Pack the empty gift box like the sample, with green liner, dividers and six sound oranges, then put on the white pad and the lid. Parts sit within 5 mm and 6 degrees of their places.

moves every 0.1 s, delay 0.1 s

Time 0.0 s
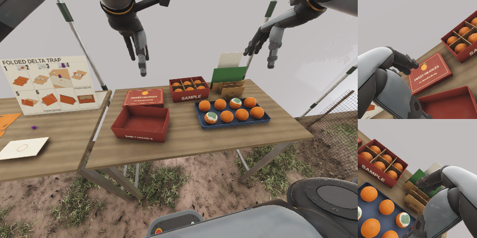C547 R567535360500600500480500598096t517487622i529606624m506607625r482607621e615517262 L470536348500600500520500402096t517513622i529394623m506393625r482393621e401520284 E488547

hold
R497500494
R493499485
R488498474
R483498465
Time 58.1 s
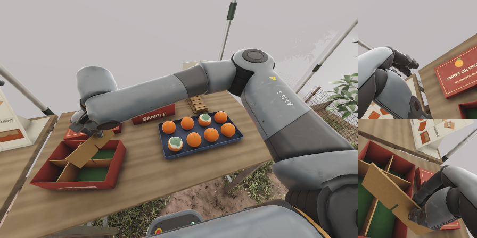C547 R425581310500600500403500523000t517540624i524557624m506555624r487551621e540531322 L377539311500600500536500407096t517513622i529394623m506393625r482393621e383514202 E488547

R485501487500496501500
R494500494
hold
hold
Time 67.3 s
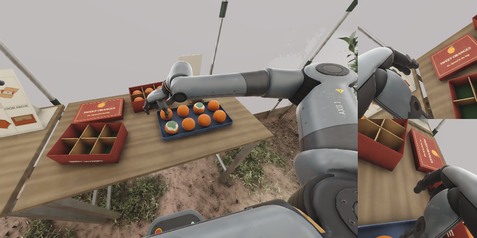C547 R473591350498600501405498532051t517500624i528592625m506544575r487540567e583536315 L377539311500600500536500407096t517513622i529394623m506393625r482393621e383514202 E488547

R542503533499511499500
R542502533500511500500
R541503532500511500500
R540503531500511499500
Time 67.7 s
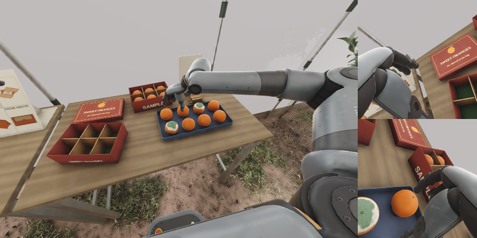C547 R494593366498600500413498549051t517500624i528592625m506544575r487540567e592536309 L377539311500600500536500407096t517513622i529394623m506393625r482393621e383514202 E488547

R534502526500509499500e508496493
R525501519500507500500
R515500511500504500500
hold
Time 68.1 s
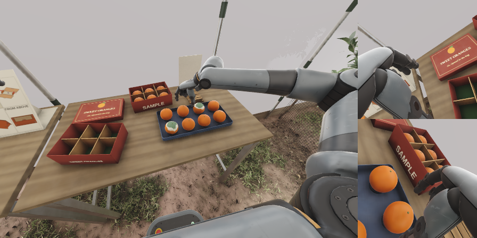C547 R507594376499600500420499560051t517500624i528592625m506544575r487540567e596535306 L377539311500600500536500407096t517513622i529394623m506393625r482393621e383514202 E488547

hold
R499500500
hold
R499502501
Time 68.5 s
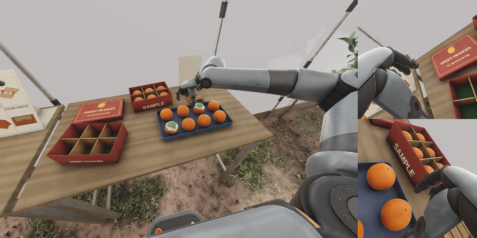C547 R508594377499600500420499560051t517500624i528592625m506544575r487540567e597535306 L377539311500600500536500407096t517513622i529394623m506393625r482393621e383514202 E488547

R494511503
R491520505
R492526505
R496528503
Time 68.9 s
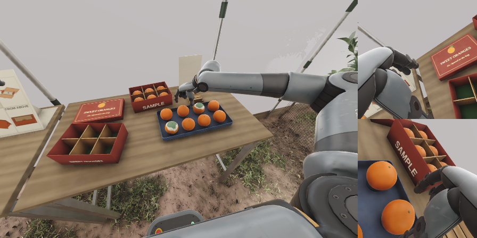C547 R505600378499600500420499560051t517500624i528592625m506544575r487540567e595538308 L377539311500600500536500407096t517513622i529394623m506393625r482393621e383514202 E488547

R499526500
R500520499
R500511499500500500500
hold
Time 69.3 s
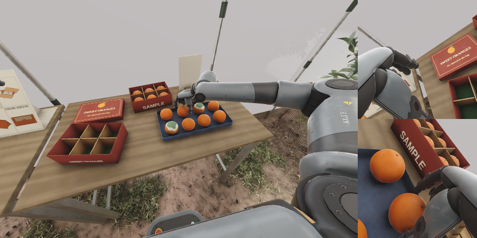C547 R504609379499600500420499560051t517500624i528592625m506544575r487540567e593543310 L377539311500600500536500407096t517513622i529394623m506393625r482393621e383514202 E488547

hold
Rt500499500
Rt500504500i500496500
hold
R500500500i500496500
Rt500503500i500496500
Rt500503500i500496500
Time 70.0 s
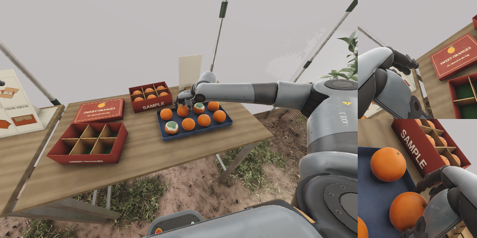C547 R504610378499600500420499560046t517504624i527588625m506544575r487540567e593543310 L377539311500600500536500407096t517513622i529394623m506393625r482393621e383514202 E488547

Rt500503500i500496500
Rt500498500i500496500
Rt500502500i500497500
Rt500507500i499493500m500500498r500500498
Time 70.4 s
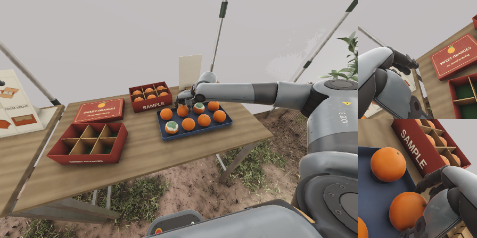C547 R504610378499600500420499560043t517505624i527585625m506544575r487540567e593543310 L377539311500600500536500407096t517513622i529394623m506393625r482393621e383514202 E488547

Rt500513500i499490499m500500497r500500497
R500494500t501512500
R500484500t501513500i499489499m500500497r500500497
R500475500t502513500i499489499m500500497r500500497
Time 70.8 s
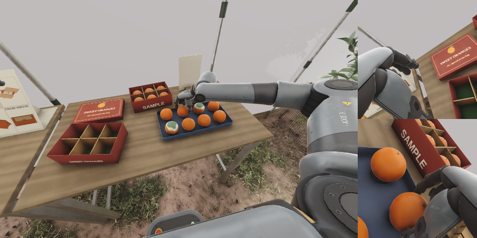C547 R504610378499600500420500560041t516506624i527583625m506544572r487540564e593543310 L377539311500600500536500407096t517513622i529394623m506393625r482393621e383514202 E488547

R500471500m500500497e501486498
R493469497500501500500m500500497r500500497e499485499
R482468493500502499500e492487504
R470472488500503499500i499488499m500500497r500501497e487491508
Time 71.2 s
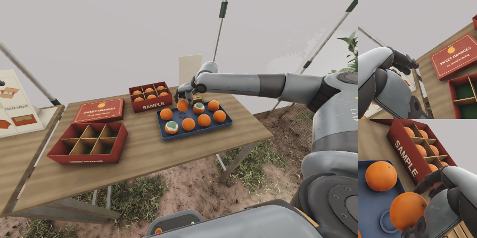C547 R503598378499600500420499561039t516507624i527583625m506544568r487540561e593538309 L377539311500600500536500407096t517513622i529394623m506393625r482393621e383514202 E488547

R459479484500503500500e481494512
R454485481500503500500m500500497r500501498e477496514
R453487480500503500500e475498514
R453488480500503500500e472498514
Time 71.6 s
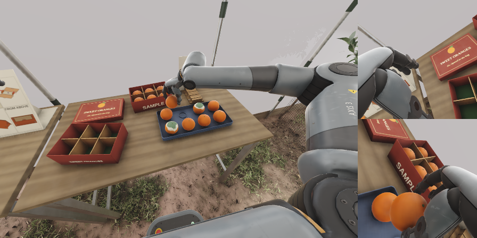C547 R487588372500600500423500564039t516507624i527582625m506544565r487541558e586535313 L377539311500600500536500407096t517513622i529394623m506393625r482393621e383514202 E488547

R453490480500503500500t503511499m500501499r500501499e468497514
R453492480501503500500e465497513
R453494479501503500500e465498511
R453496479500503501500e463498509
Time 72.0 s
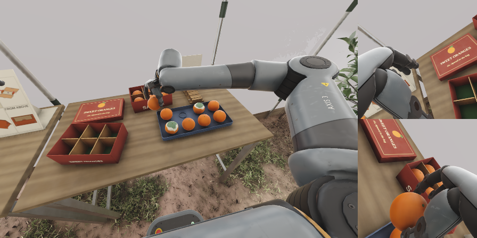C547 R467584363500600500426500568040t516507624i527582625m506545564r486542557e572533319 L377539311500600500536500407096t517513622i529394623m506393625r482393621e383514202 E488547

R452496480500503501500
R453497480500503500500
R453499479500503500500
R452501479501503501500e456498499
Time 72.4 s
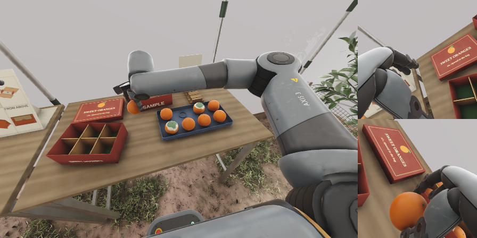C547 R446583354500600499430501571040t517507623i527582625m506545564r486543556e554533323 L377539311500600500536500407096t517513622i529394623m506393625r482393621e383514202 E488547

R452502479501503501500
R453503480501503500500
R454504480500503500500
R455505479500503501500
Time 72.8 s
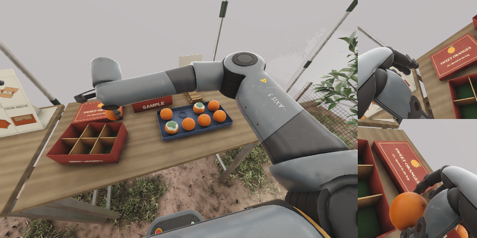C547 R428584346500600500433500574040t517507623i527582625m506545564r486543556e533533321 L377539311500600500536500407096t517513622i529394623m506393625r482393621e383514202 E488547

R457505479500503501500e455502483
R464505482500502501500
R473503485
R485501491
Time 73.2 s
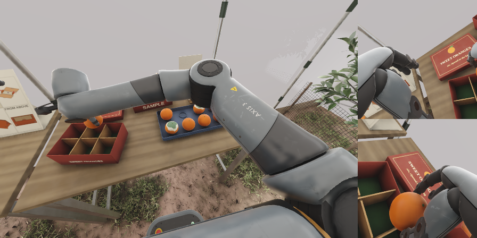C547 R408586337500600499436501577040t517507623i527582625m506545564r486543556e515535314 L377539311500600500536500407096t517513622i529394623m506393625r482393621e383514202 E488547

hold
hold
hold
R500501500
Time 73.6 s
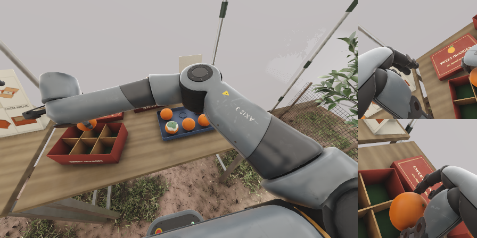C547 R403587334500600499436500577040t517507623i527582625m506545564r486543556e511536312 L377539311500600500536500407096t517513622i529394623m506393625r482393621e383514202 E488547

R500511499500501500500
R501521499
R502526500
R502526501
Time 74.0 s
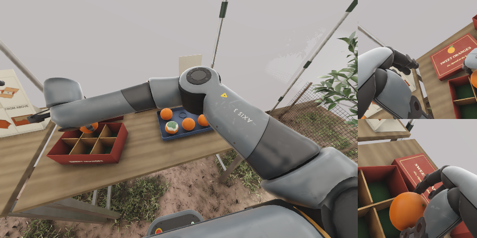C547 R403591334500600499437500578040t517507623i527582625m506545564r486543556e511538313 L377539311500600500536500407096t517513622i529394623m506393625r482393621e383514202 E488547

R501522500
R500516500e500505500
R500508500
R500502499
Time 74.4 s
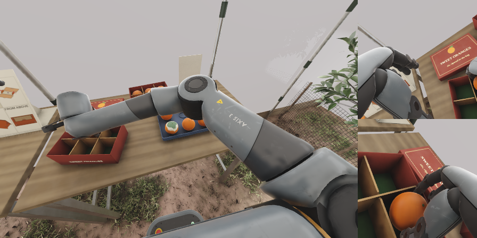C547 R403601334500600499437500578040t517507623i527582625m506545564r486543556e510543312 L377539311500600500536500407096t517513622i529394623m506393625r482393621e383514202 E488547

hold
Rt501512500i499489499
Rt500509500i499492499
Rt500503500i500497500
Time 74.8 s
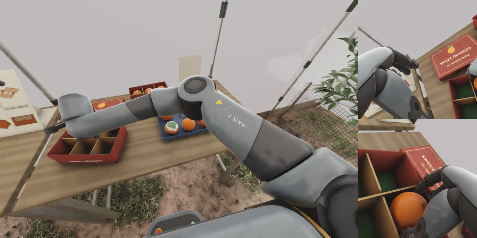C547 R403603334500600499437500578040t517507623i527582625m506545564r486543556e510543312 L377539311500600500536500407096t517513622i529394623m506393625r482393621e383514202 E488547

Rt501499500i500501500
Rt501499500i500501500
Rt501498500i500502500
Ri500504500m500499504r500499503
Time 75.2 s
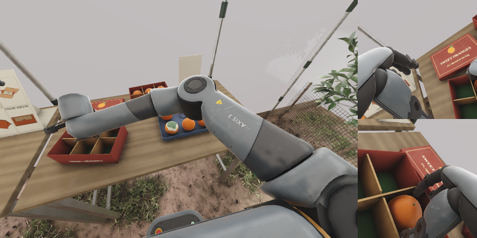C547 R403603334500600499437500578041t517507623i527583625m506545564r486543556e510543313 L377539311500600500536500407096t517513622i529394623m506393625r482393621e383514202 E488547

Rt500499500m500499505r500499505
Ri500503500m500499505r500499505
R500499501i500503500r500499503
R500490501
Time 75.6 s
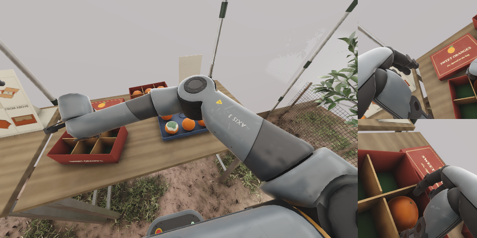C547 R403602334500600499437500578043t517505623i527586625m506544568r487541561e510543313 L377539311500600500536500407096t517513622i529394623m506393625r482393621e383514202 E488547

R500479500
R501470500
R505466501m500500502r500500501
R522474504500499500500i500499500m500500504r500500503e523483511
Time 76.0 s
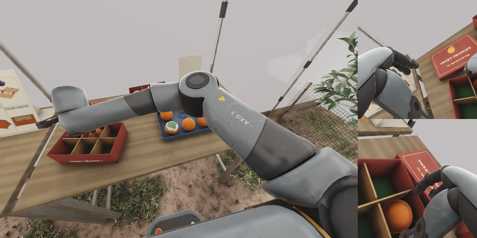C547 R403596334500600499437500578045t517505623i527588625m506544569r487541562e511539313 L377539311500600500536500407096t517513622i529394623m506393625r482393621e383514202 E488547

R540487507500498500500m500500504r500500504e542486519
R552496510499497500500m500500503
R555502510499497500500m500500502
R555505510499497499500
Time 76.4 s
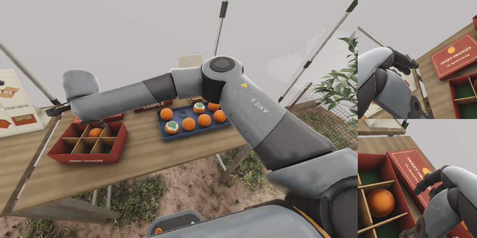C547 R418587337499600500435500576044t517505623i527587625m506544573r487541566e526534320 L377539311500600500536500407096t517513622i529394623m506393625r482393621e384514202 E488547

R554504509500497499500e555500508
R554504509500497499500e555498503
R555505509499497499500e554500499
R556505510499497499500e555499494
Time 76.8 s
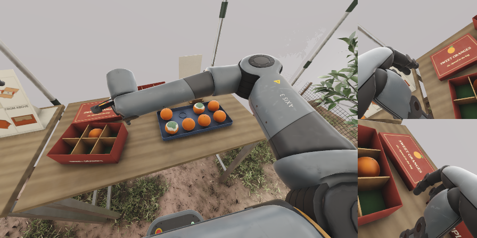C547 R441588341499600500432499573044t517505623i527587625m506544574r487541566e550534323 L377539311500600500536500407096t517513622i529394623m506393625r482393621e384514202 E488547

R555504510500497500500e555497489
R554504509499497500500
R554503509499497499500
R554503510
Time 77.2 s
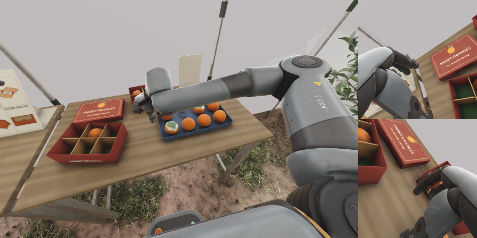C547 R465590345499600500428499570044t517505623i527587625m506544574r487541566e574534319 L377539311500600500536500407096t517513622i529394623m506393625r482393621e383514202 E488547

R554504510500498499500
R554504510500497500500
R554503509499497500500e537491468
R553503509499497500500e532489467
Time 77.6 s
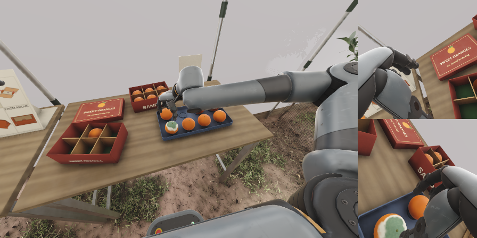C547 R488591349499600500426499567044t517505623i527587625m506544574r487541566e594533307 L377539311500600500536500407096t517513622i529394623m506393625r482393621e383514202 E488547

R553503509500497500500
R554504510500497499500
R554503510500497499500
R553503509
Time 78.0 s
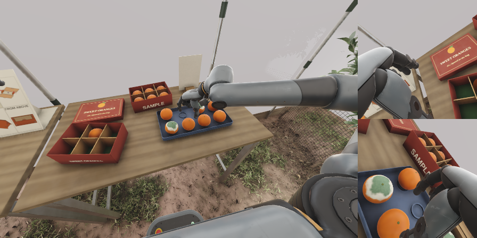C547 R512593354499600500423499563044t517505623i527587625m506544574r487541566e607529292 L377539311500600500536500407096t517513622i529394623m506393625r482393621e383514202 E488547

R549502509500498500500
R539502507500497500500
R528501505
R515501503
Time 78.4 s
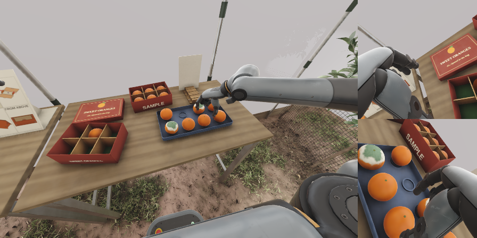C547 R531594357499600500421499561044t517505623i527587625m506544574r487541566e614527280 L377539311500600500536500407096t517513622i529394623m506393625r482393621e383514202 E488547

hold
hold
hold
R495506503t500495500i501505500
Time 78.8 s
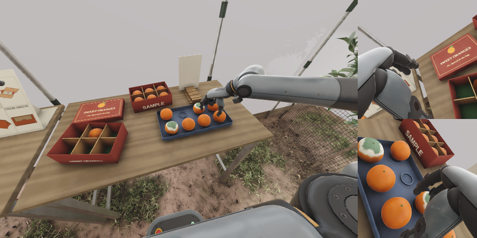C547 R536594358499600500420499560044t517505623i527587625m506544574r487541566e614527279 L377539311500600500536500407096t517513622i529394623m506393625r482393621e383514202 E488547

R491513505
R490518505t500496500
R492521504i500501500
R496522502
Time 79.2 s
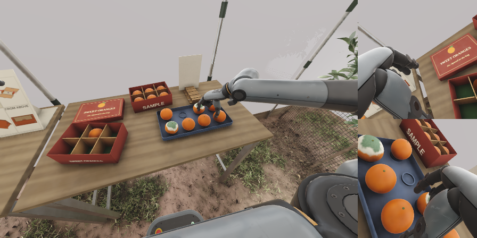C547 R534598359499600500420499560050t517501623i528592625m506544574r487541566e613529283 L377539311500600500536500407096t517513622i529394623m506393625r482393621e383514202 E488547

R499521500500500500500
R500518499e498503505
R500515500
R500509500
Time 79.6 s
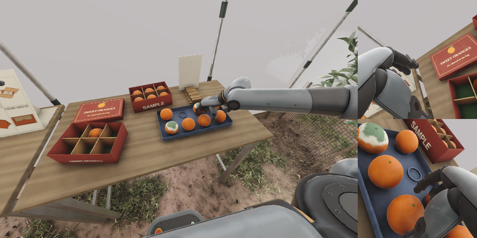C547 R532608360499600500420499560051t517500623i528592625m506544574r487541566e612531286 L377539311500600500536500407096t517513622i529394623m506393625r482393621e383514202 E488547

hold
hold
R500499500
Rt500503500i500498500
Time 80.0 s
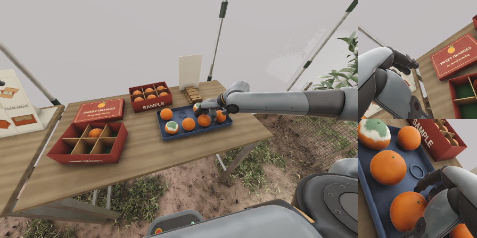C547 R532610360499600500420499560051t517500623i528592625m506544574r487541566e612532287 L377539311500600500536500407096t517513622i529394623m506393625r482393621e383514202 E488547

Rt500506500i500495500
hold
Rt500505500i500495500
Rt500505500i500495500
Rt500505500i499495500
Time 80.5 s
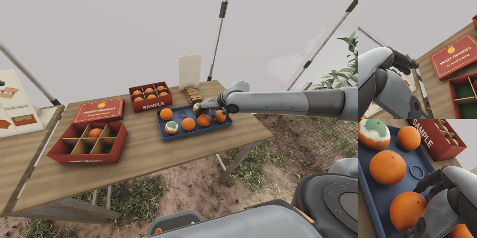C547 R532610360499600500420499560043t517506623i527587625m506544574r487541566e612532287 L377539311500600500536500407096t517513622i529394623m506393625r482393621e383514202 E488547

Rt500501500i500499500
Rt501505500i500495500m500500499
Rt501510500i499491499m500500497r500500497
Rt501512500i499488499
R500498500t501512500m500500497r500500497
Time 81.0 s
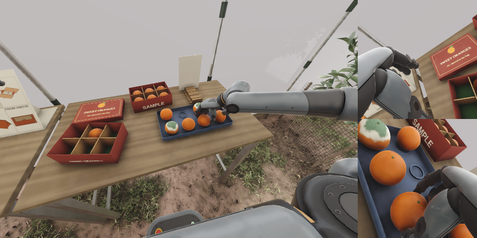C547 R532610360499600500420499560040t516507623i527584625m506544573r487541565e612532287 L377539311500600500536500407096t517513622i529394623m506393625r482393621e383514202 E488547

R500490500t501513500i499488500m500500497r500500497
R500480500m500500497
R500473500i499488499m500500497r500500497
R498469499
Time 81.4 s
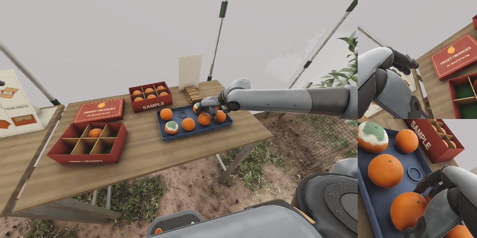C547 R532606360499600500420499560038t516509624i527583625m506544569r487541561e612531285 L377539311500600500536500407096t517513622i529394623m506393625r482393621e383514202 E488547

R489465497500501499500t502512499m500500497r500501497
R478465493499502499500
R465473489500503500500
R455482485500503500500m500501498r500501498
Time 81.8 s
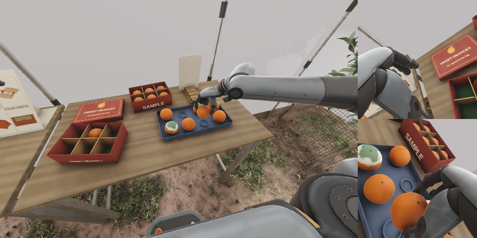C547 R529594359500600500421500561038t516509624i527583625m506544567r487541559e612528285 L377539311500600500536500407096t517513622i529394623m506393625r482393621e383514202 E488547

R451488483500502500500e484499524
R450490483500502500500e480498527
R450493483500503500500
R449494482500503500500
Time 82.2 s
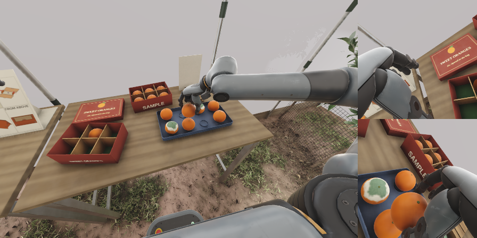C547 R507586352500600500424500564039t516509623i527583625m506545564r486543556e605527294 L377539311500600500536500407096t517513622i529394623m506393625r482393621e383514202 E488547

R450494483500503501500
R450495483500503501500
R450497483e462500528
R449497482501502500500e459497526
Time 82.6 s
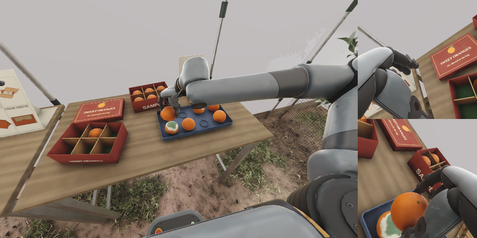C547 R486584344500600499427500568039t516509623i527583625m506545564r486543556e592529308 L377539311500600500536500407096t517513622i529394623m506393625r482393621e383514202 E488547

R450497482501503500500t503512500m500500499
R450498482500503501500
R450499482500502501500
R450499483500502500500e449498512
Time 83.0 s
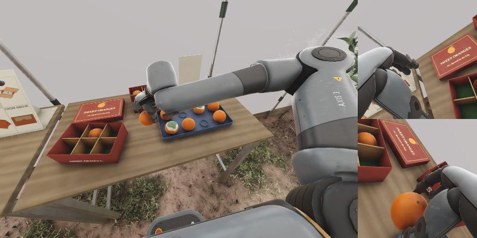C547 R464583337500600500429500571039t516509624i527583625m506545564r486543556e573529318 L377539311500600500536500407096t517513622i529394623m506393625r482393621e383514202 E488547

R450499483500503500500e447497508
R450499482501503501500e448499504
R450500482501502501500e448502500
R451502482500502501500e447501495
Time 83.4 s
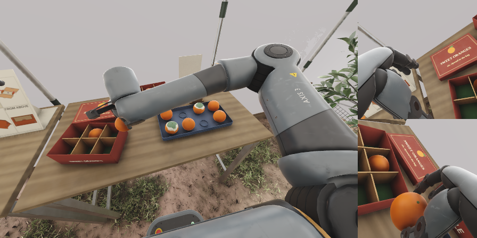C547 R441583329500600500432500574039t517509624i527583625m506545563r486543556e549528322 L377539311500600500536500407096t517513622i529394623m506393625r482393621e383514202 E488547

R451502483500503501500
R451503483501503500500
R452505483501502500500
R455506483500502501500
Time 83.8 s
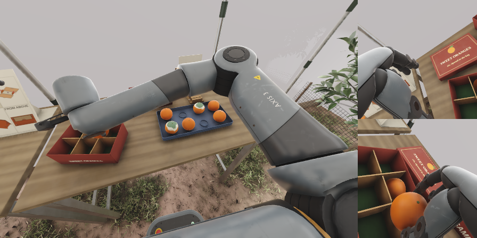C547 R420584321501600500435501576039t517509624i527583625m506545563r486543556e526529319 L377539311500600500536500407096t517513622i529394623m506393625r482393621e383514202 E488547

R466505486e467504484
R478504489e479501488
R490502494
R498500498500500501500
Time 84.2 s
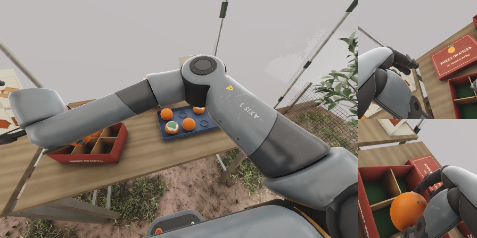C547 R404587315501600500437501577039t517509624i527583625m506545563r486543556e511532312 L377539311500600500536500407096t517513622i529394623m506393625r482393621e384514202 E488547

hold
hold
hold
hold
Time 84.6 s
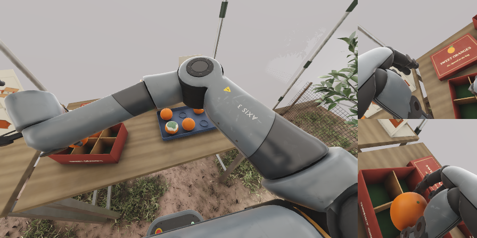C547 R403587314500600500437500577039t517509624i527583625m506545563r486543556e510532311 L377539311500600500536500407096t517513622i529394623m506393625r482393621e383514202 E488547

R501510500
R502522500500501500500
R501527500
R500526500
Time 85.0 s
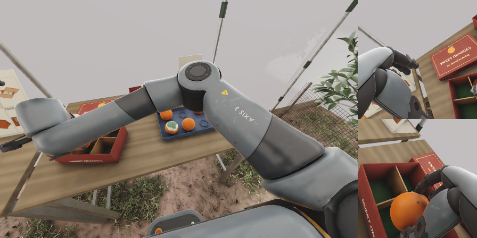C547 R404594314500600500437500578039t517509624i527583625m506545563r486543556e510534312 L377539311500600500536500407096t517513622i529394623m506393625r482393621e383514202 E488547

R500522500
R501516500
R501508500e500502500
Re501497500
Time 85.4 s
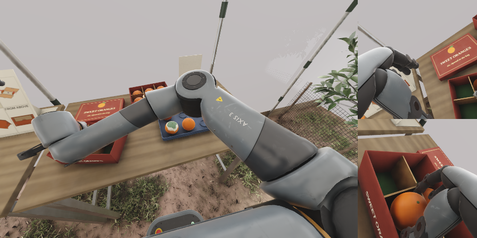C547 R404602315500600499437500578039t517509624i527583625m506545563r486543556e509539312 L377539311500600500536500407096t517513622i529394623m506393625r482393621e384514202 E488547

hold
hold
R500500500t500509500i499492500
Rt500503500i500497500
Rt500499500i500501500
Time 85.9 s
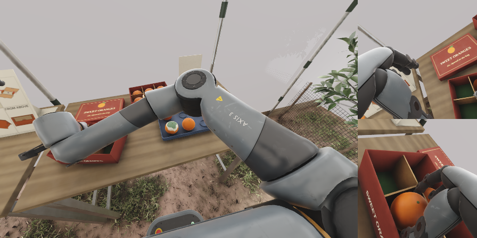C547 R404603315500600499438500578039t517508624i527583625m506545563r486543556e509539311 L377539311500600500536500407096t517513622i529394623m506393625r482393621e383514202 E488547

Ri500501500
Rt501498500i500502500
Ri500504500m500499504r500499504
R501498500m500500506r500498506
